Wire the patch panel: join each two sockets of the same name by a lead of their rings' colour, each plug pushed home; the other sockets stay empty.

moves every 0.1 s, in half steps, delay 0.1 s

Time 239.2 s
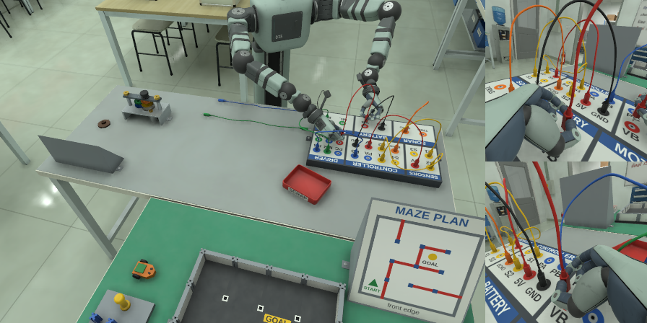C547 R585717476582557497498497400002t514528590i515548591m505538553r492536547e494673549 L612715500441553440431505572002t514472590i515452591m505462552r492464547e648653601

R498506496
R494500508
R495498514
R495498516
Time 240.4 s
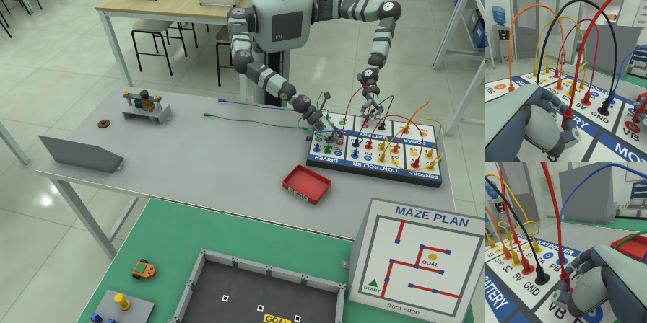C547 R584717479582558498498499400002t514528590i515548591m505538553r492536547e492672549 L612715500441553440431505572002t514472590i515452591m505462552r492464547e648653601

hold
hold
hold
hold
hold
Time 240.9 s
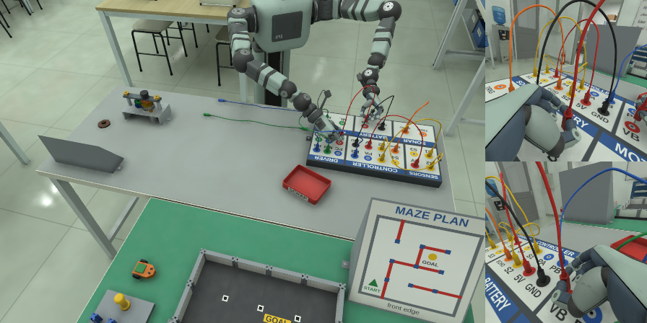C547 R584716479581558498498500400002t514528590i515548591m505538553r492536547e492671549 L612715500441553440431505572002t514472590i515452591m505462552r492464547e648653601

R496504502496500498500 L502508504504500500500
R496508502 L502518506506500502500
R496510502496500498500 L502518504
R498508502 L498512502502500502500
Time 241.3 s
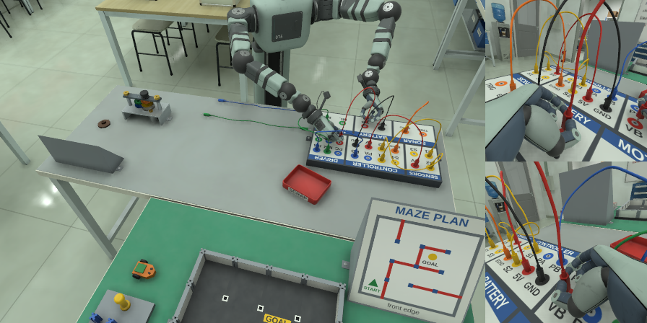C547 R584717479582557497498498400002t514528590i515548591m505538553r492536547e492673549 L613718500440554441431503572002t514472590i515452591m505462552r492464547e648653600

R498510502 L498510502
R498508502 L498510502
R498510502 L498512502
R498514502 L498512502
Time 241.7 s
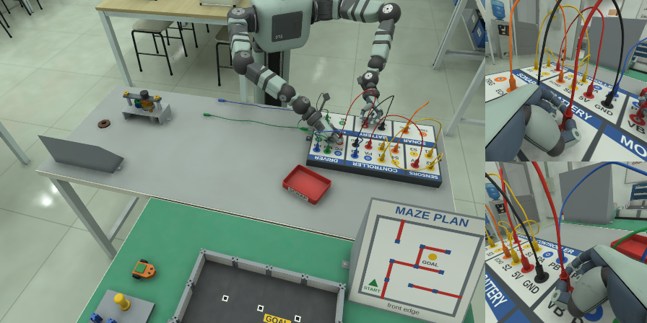C547 R584719479582557496498497400002t514528590i515548591m505538553r492536547e492674549 L613720500440554441431502572002t515472590i515452591m505462552r492464547e647655600

Rt501509496i501492496 L498510502i502507496
R498510502t501510495i502490495 Lt501491496i502509495
Rt501512494i502489494 Lt501489495i502510494
Rt502514493i503487492 Lt501487494i501511493
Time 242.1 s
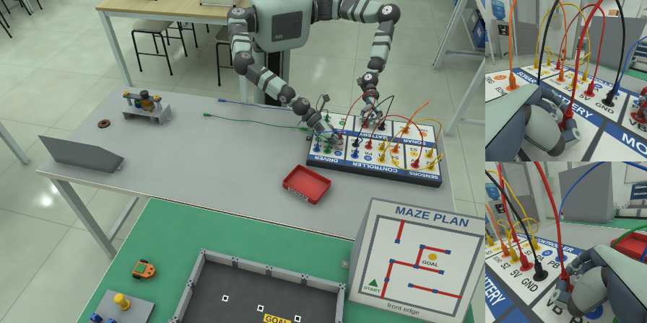C547 R584721478582557496498497400002t515528590i516548591m505538553r492536547e493675549 L613721500440554441431502572002t515472590i517453591m505462552r492464547e647656599

Rt501515492i502486491 Lt501486493i501513492
Rt501516491 Lt501484492i502514491
hold
Ri503485490
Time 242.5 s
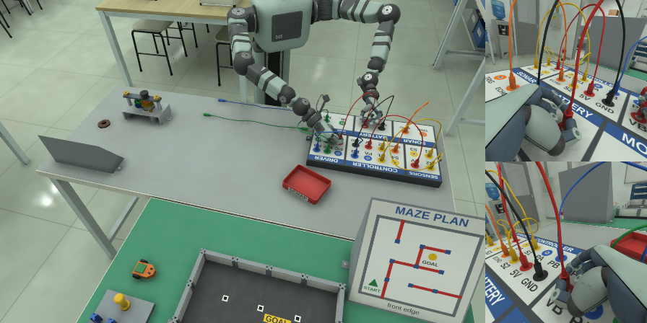C547 R584721478582557496498497400002t516529589i516548591m505538553r492536547e493675549 L613721500440554441431502572002t515472590i516452591m505462552r492464547e647656599

hold
R498504504498500506500e506506502 L498506504504500494500
R498506506493500518500 L496508504509500484500e494494494
R498510506493502524500 L496510504513500475500e485484487
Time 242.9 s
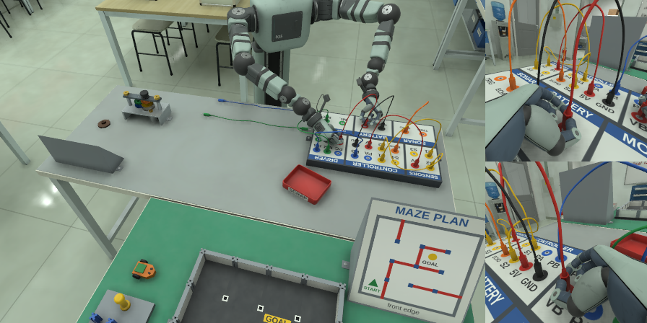C547 R584721478581559495498495400001t516529589i515548591m505538553r492536547e493675549 L613721500442557442431503572002t515472590i515452591m505462552r492464547e647655599

R498512506495502526500 L498512506519498473500e479476483
R496514504499502526500 L498514504521498475500
R496516504501502528500 L498516504523498479500
R496520504503500520500 L500518506517498485500
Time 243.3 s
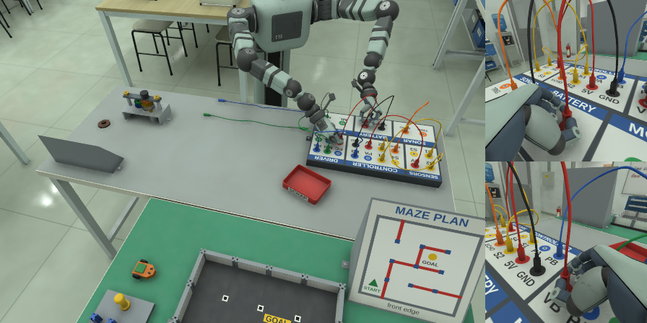C547 R584722478567574492497491400001t518529589i515548592m505538553r492536547e498670549 L613723500455574450431507572001t516471589i515452591m505462552r492464547e642650595

R494526504502500502500t499514493 L502522506504500498500
R492530504502500492500 L502526506494500506500
R492532504 L502528506
R494528504 L502528506
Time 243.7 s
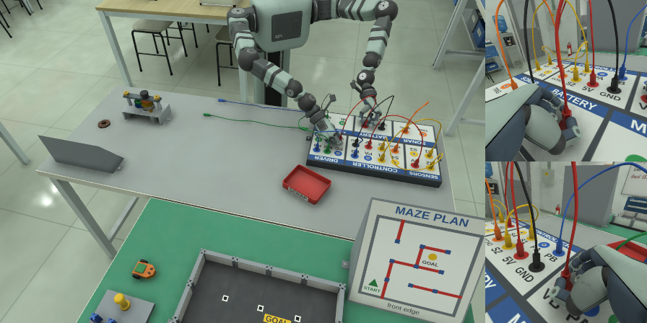C547 R584723479569572491497491400001t518530589i515549592m505538553r492536547e498672549 L613724500454572448431508572001t517471589i515452591m505462552r492464547e642651595

L502528506
hold
hold
hold
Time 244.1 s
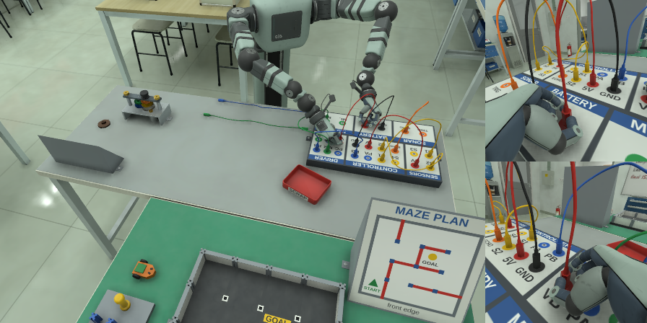C547 R584723479569572491497491400001t519530588i515549592m505538553r492536547e498672549 L613724500454572448431508572001t518471588i515452591m505462552r492464547e642651595

hold
R496510504t498512494i503486491 L502510506t499488495i503513492
R494496504t499505498i501494497 L502496506t499495498i501506497
R494494504t500499500i500499500 L500494506t500501500i500501500
R494492504i500499500 L500494506t500500499i500500499
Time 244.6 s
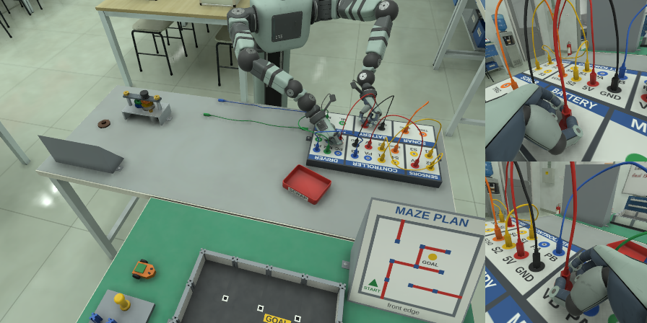C547 R584723479568573493498492400001t519529589i515549592m505538553r492536547e498671549 L613724500454573449431506572002t518471589i515452592m505462552r492464547e643650596

R494482504500500506500i500501500 L502490508t500500499
R492470504501500514500t500500499 L506482512i500500499
R488452504499502524500t500498500i500502499 L513468519t500501500i500498500
R482442505499502534500t499494500i499506499m500500501r500499501 L517458525500502500500t499506501i499494500m500500501r500500501
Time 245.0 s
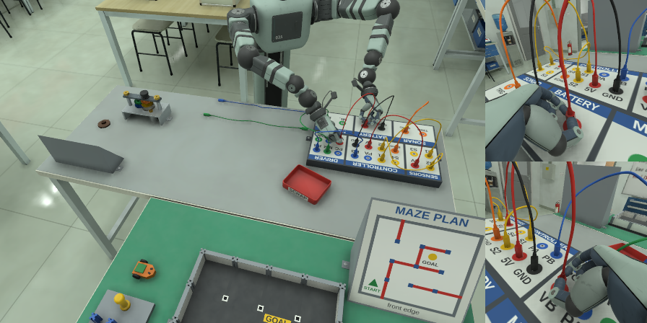C547 R582719479563578493498493400003t519528588i515550592m505538553r492536547e498667549 L614722502454573449431506572003t518472588i515450591m505462552r492464547e644649597

R478436503500502538500t498492502i499508499m500499505r500499504 L519450527502504498500t498508502i499491500m500501505r500501504
R476434503500504538500t497495502i499506500m500500505r500499505 L517448527506506496500t497505501i499494500r500502505
R480428503501502530500t497498501m500500505r500500505 L509450522511510488500t498502501m500500505r500502506
R486422505501502520500m500500505r500499505 L499456516519516479500i500499500m500500505
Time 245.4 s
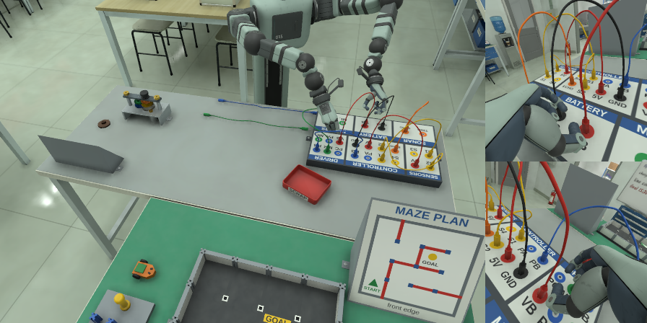C547 R578706479540591492498492400014t516521590i514558591m505537557r492535551e505654551 L618712507454575453433506574014t516479590i514442591m505463557r492466551e648642604

R490422504500500512500 L492458512523520475500t499500500m500500505r500500503
R490426506500500510500 L490460510521520475500t499500500r500500502
R492426506502500510500t499499500m500500501r500500501 L490462510521522473500
R494428506502500510500 L492464512519522473500
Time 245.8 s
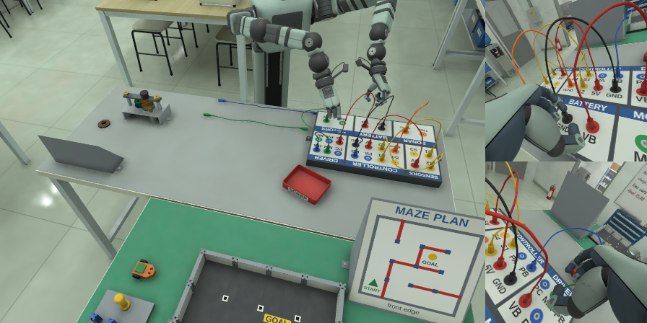C547 R576691480532595493498493400014t515521590i514558592m505537562r492534555e511644555 L618704510463588471445505584014t514479590i514442592m505463562r492466555e644632606

R494432506500500510500 L492464512517520473500
R492440504500500510500 L492466510515518475500
R494440506500500508500 L492470508513516477500
R496438506498500506500 L492474508511514480500
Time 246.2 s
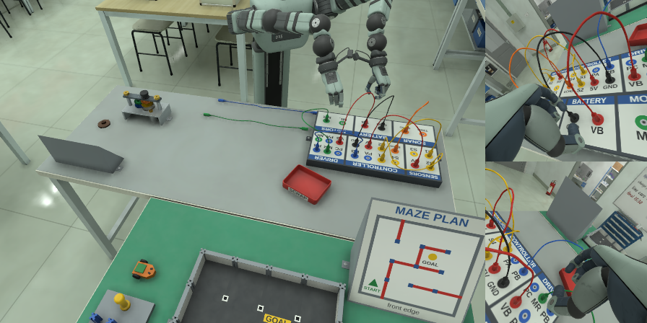C547 R575677480525597494499494400014t514520590i514558592m505537562r492534555e523639562 L617697513477596486459504591014t514479590i514442592m505463562r492466555e637624605

R492440506498500506500 L492476508509514480500
R475440515502502510500e492464512 L492474508509514478500
R453432528503502516500e471430517 L490472508509516476500
R428442539503502518500e441402520 L490472510509516478500
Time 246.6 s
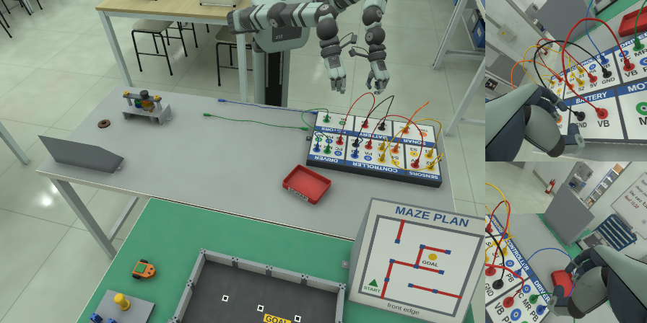C547 R571662482517598494499494400014t514520590i514558592m505537562r492534555e527631569 L617691514494600495470503595014t514479590i514442592m505463562r492466555e629617604

R412466552503500516500e408400514 L490478510505512482500e482490493
R404486560501500514500 L494486506503508486500
R405496564501500516500 L494492504504506492500
R405502564503498516500 L496496504504504494500
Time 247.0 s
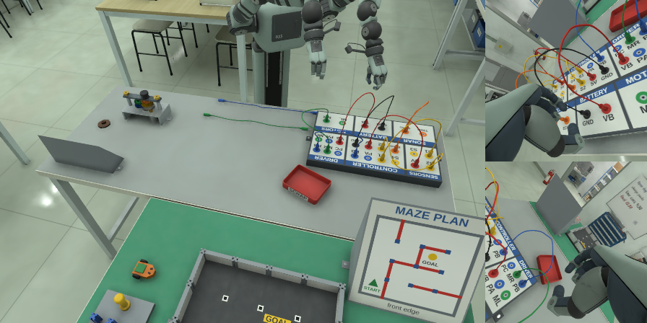C547 R553657494506600495499495400014t514520590i514558592m505537562r492534555e506611573 L616688516504600499478502597014t514479590i514442592m505463562r492466555e626615604

R405502564503498516500 L498496504502504494500
R402502562503500516500 L498498504
R402500562503500516500 L496498506500502496500
R402500562503500516500 L496498506
